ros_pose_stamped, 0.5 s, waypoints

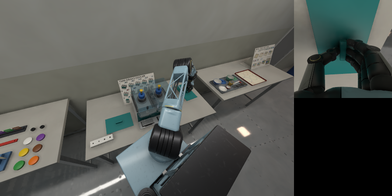R 392 -806 35, -2 -9 -100, -27 -96 9, 14, tips 0 -19 175, 30 17 178, 0 18 177, -30 18 178. Base. Camera 0 156 993, 49 -39 -78, -62 -79 0
pose: {position: {x: 0.3922, y: -0.8059, z: 0.0352}, orientation: {x: 0.990, y: -0.135, z: -0.002, w: 0.044}}
gripper: {position: 0.0138}
thumb: {thumb_x: 0.0000, thumb_y: -0.0195, thumb_z: 0.1748}
index: {index_x: 0.0303, index_y: 0.0173, index_z: 0.1776}
middle: {middle_x: 0.0000, middle_y: 0.0176, middle_z: 0.1774}
ring: {ring_x: -0.0303, ring_y: 0.0177, ring_z: 0.1777}
base: {forward: 0.0000, left: 0.0000, turn_left: 0.000}

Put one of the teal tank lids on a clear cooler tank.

pose: {position: {x: 0.3926, y: -0.8053, z: 0.0631}, orientation: {x: 0.990, y: -0.135, z: -0.002, w: 0.045}}
gripper: {position: 0.0000}
thumb: {thumb_x: 0.0000, thumb_y: 0.0049, thumb_z: 0.1629}
index: {index_x: 0.0303, index_y: 0.0016, index_z: 0.1717}
middle: {middle_x: 0.0000, middle_y: 0.0029, middle_z: 0.1716}
ring: {ring_x: -0.0303, ring_y: 0.0019, ring_z: 0.1718}
